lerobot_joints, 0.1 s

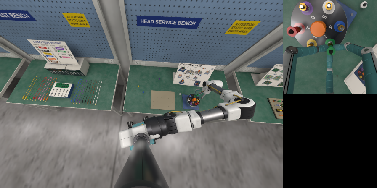R joints 22 110 -67 95 110 -45 4, 225 -758 138, 2 -1 -100, 93 -38 2, 10, tips 0 -9 198, 10 8 198, -10 5 198. Torso joints 480. Base. Camera 27 -28 1179, 35 -9 -93, -26 -96 -1
{"j1.pos": 22.2, "j2.pos": 109.7, "j3.pos": -67.2, "j4.pos": 95.0, "j5.pos": 110.0, "j6.pos": -45.3, "j7.pos": 4.2, "grip.pos": 5, "thumb_x.pos": 0.0, "thumb_y.pos": -9.2, "thumb_z.pos": 197.9, "index_x.pos": 10.4, "index_y.pos": 8.0, "index_z.pos": 198.3, "middle_x.pos": -10.1, "middle_y.pos": 4.9, "middle_z.pos": 198.2, "t1.pos": 480.0, "forward.pos": 0.0, "left.pos": 0.0, "turn_left.pos": 0.0}

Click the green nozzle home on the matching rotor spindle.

{"j1.pos": 22.0, "j2.pos": 108.9, "j3.pos": -67.6, "j4.pos": 94.4, "j5.pos": 109.8, "j6.pos": -44.8, "j7.pos": 4.1, "grip.pos": 14, "thumb_x.pos": 0.0, "thumb_y.pos": 11.4, "thumb_z.pos": 189.7, "index_x.pos": -19.2, "index_y.pos": -10.4, "index_z.pos": 183.4, "middle_x.pos": 20.0, "middle_y.pos": -9.0, "middle_z.pos": 184.2, "t1.pos": 479.9, "forward.pos": 0.0, "left.pos": -0.1, "turn_left.pos": 0.0}
